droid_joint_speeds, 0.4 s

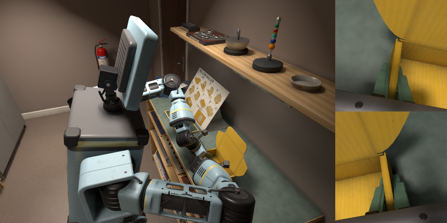R joints 103 31 -118 118 29 -75 108, 493 -131 23, 69 -3 -72, -3 -100 2, 10. L joints 111 14 -126 112 36 -71 118, 493 60 22, 69 0 -73, -2 -100 -3, 9. Torso joints 488. Base. Camera 79 -664 848, 21 81 -55, 96 -27 -3

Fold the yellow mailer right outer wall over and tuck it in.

[0.01, 0.06, 0.04, 0.06, -0.02, 0.03, 0.02, 0.92, -0.01, 0.00, 0.00, 0.00, -0.01, 0.00, 0.01, 0.99, 0.002, 0.000, 0.000, 0.000]
